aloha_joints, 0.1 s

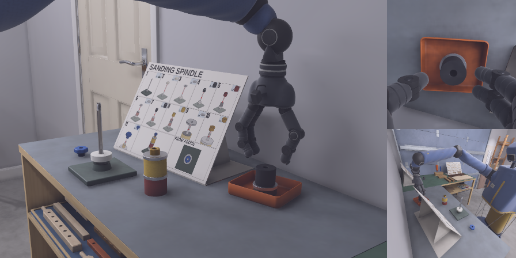R joints 118 5 -133 56 -72 45 10, 993 -78 110, 0 0 -100, -61 79 1, 66, tips 0 -45 177, 15 43 178, -15 43 178. Torso joints 464. Base. Camera 592 -1005 425, 22 94 -26, 97 -23 1
[2.060, 0.080, -2.324, 0.977, -1.256, 0.791, 0.183, 0.43, 0.000, -0.045, 0.177, 0.015, 0.043, 0.178, -0.015, 0.043, 0.178, 0.464, 0.000, 0.000, 0.000]

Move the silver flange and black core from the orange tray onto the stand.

[2.046, 0.083, -2.318, 0.982, -1.247, 0.774, 0.193, 0.43, 0.000, -0.045, 0.177, 0.015, 0.043, 0.178, -0.015, 0.043, 0.178, 0.464, 0.000, 0.000, -0.001]
